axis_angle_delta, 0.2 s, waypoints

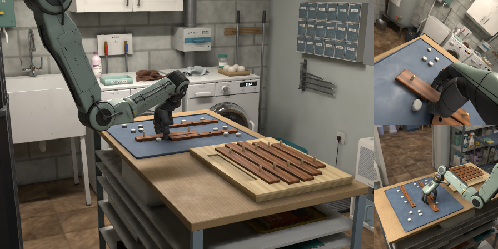R 500 285 23, 0 0 -100, -5 100 0, 37, tips 19 26 149, 31 82 150, 8 83 150, -13 48 79. Base. Camera 27 -1492 568, 30 92 -27, 95 -31 0

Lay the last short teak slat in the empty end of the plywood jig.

position: 0.0 -0.1 -0.1; gripper: 2.0; thumb: 0.2 2.0 -0.5; index: -0.1 -0.7 -0.2; middle: 0.0 -0.8 -0.3; ring: 0.0 0.0 -0.4
base: 0.0 0.0 0.0
